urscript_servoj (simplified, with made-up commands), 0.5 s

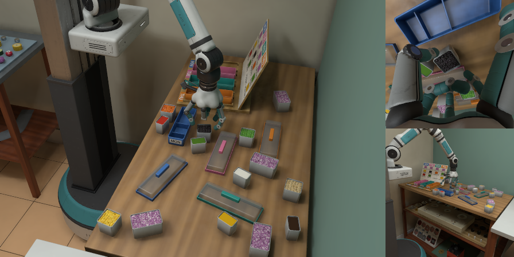R joints 25 41 100 0 39 -43, 555 -231 77, 0 0 -100, 95 31 0, 70, tips 0 -47 146, 110 -36 130, 24 33 147, -24 33 147, 20 6 93. Torso joints 770. Base. Camera 823 -1297 954, -22 74 -64, 95 30 2
servoj([0.4369, 0.7113, 1.7487, -0.0021, 0.6785, -0.7550])
rq_move(142)
set_thumb([0.000, -0.047, 0.146])
set_index([0.110, -0.036, 0.130])
set_middle([0.024, 0.033, 0.147])
set_ring([-0.024, 0.033, 0.147])
set_little([0.020, 0.006, 0.093])
set_torso([0.770])
set_base([0.000, 0.000, 0.0000])

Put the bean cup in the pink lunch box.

servoj([0.4353, 0.7747, 1.7314, -0.0020, 0.6313, -0.7536])
set_index([0.112, -0.036, 0.129])
set_little([0.020, 0.006, 0.094])
set_base([0.000, 0.000, 0.0001])
